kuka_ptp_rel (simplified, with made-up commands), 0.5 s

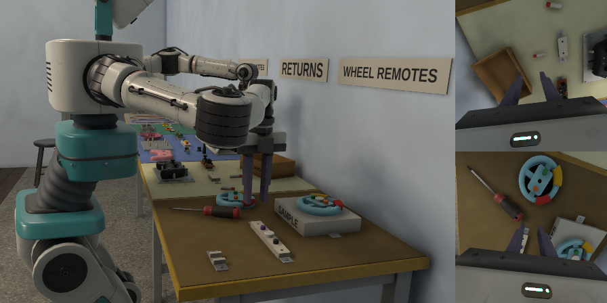R joints 64 71 -64 123 -96 95 -37, 367 -310 58, 0 0 -100, 100 -5 0, 34. L joints 99 14 -102 68 -78 85 -53, 548 70 95, 0 0 -100, -96 27 0, 48. Torso joints 312. Base. Camera -132 -1104 379, 45 86 -22, 89 -46 4

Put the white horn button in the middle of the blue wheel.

R: PTP_REL {A1 -4.75, A2 19.00, A3 1.11, A4 -2.04, A5 4.03, A6 -8.82, A7 -12.77}
